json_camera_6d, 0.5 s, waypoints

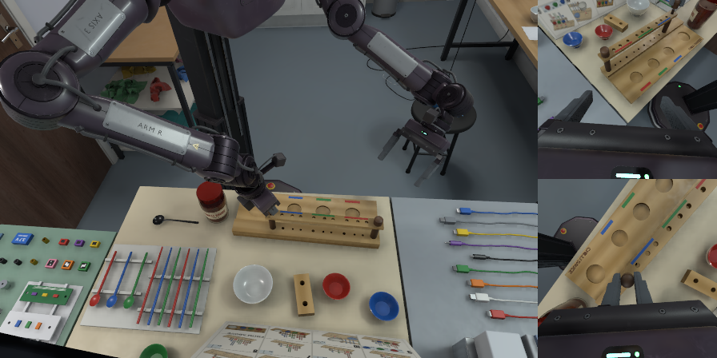R 3 73 846, 33 44 83, 59 59 -55, 20. L 348 -27 859, -51 80 33, -58 -60 55, 110. Base. Camera 831, -9 -63 -77
{"right": {"position": [0.003, 0.073, 0.846], "rotation": [0.738, -0.672, 0.064, 0.587, 0.593, -0.551], "gripper": 0.020}, "left": {"position": [0.348, -0.027, 0.859], "rotation": [-0.635, -0.095, -0.766, -0.578, -0.599, 0.554], "gripper": 0.110}, "base": [0.000, 0.000, 0.000]}

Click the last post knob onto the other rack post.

{"right": {"position": [0.003, 0.076, 0.851], "rotation": [0.741, -0.669, 0.064, 0.587, 0.598, -0.545], "gripper": 0.000}, "left": {"position": [0.348, -0.028, 0.859], "rotation": [-0.635, -0.096, -0.767, -0.578, -0.599, 0.554], "gripper": 0.110}, "base": [0.000, 0.000, 0.000]}
